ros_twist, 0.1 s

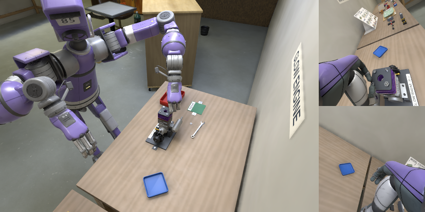R 428 -273 262, 0 0 -100, 100 -1 0, 69, tips 15 5 125, 21 89 125, 4 89 126, -12 89 122. L 509 131 161, 0 1 -100, -62 78 1, 4, tips 18 -33 106, 18 -61 108, 6 -43 72, -10 -41 66. Base. Camera 876 -425 796, -46 58 -68, 79 61 -1

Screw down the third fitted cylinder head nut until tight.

right_twist: {linear: {x: 0.000, y: 0.000, z: 0.000}, angular: {x: 0.00, y: 0.00, z: 0.00}}
right_gripper: {position: 0.069}
right_thumb: {thumb_x: 0.000, thumb_y: 0.000, thumb_z: 0.000}
right_index: {index_x: 0.000, index_y: 0.000, index_z: 0.000}
right_middle: {middle_x: 0.000, middle_y: 0.000, middle_z: 0.000}
right_ring: {ring_x: 0.000, ring_y: 0.000, ring_z: 0.000}
left_twist: {linear: {x: -0.009, y: 0.001, z: -0.005}, angular: {x: 0.00, y: 0.04, z: 1.32}}
left_gripper: {position: 0.004}
left_thumb: {thumb_x: 0.000, thumb_y: 0.000, thumb_z: 0.000}
left_index: {index_x: 0.000, index_y: 0.000, index_z: 0.000}
left_middle: {middle_x: 0.000, middle_y: 0.000, middle_z: 0.000}
left_ring: {ring_x: 0.000, ring_y: 0.000, ring_z: 0.000}
cmd_vel: {linear: {x: 0.000, y: 0.000}, angular: {z: 0.00}}
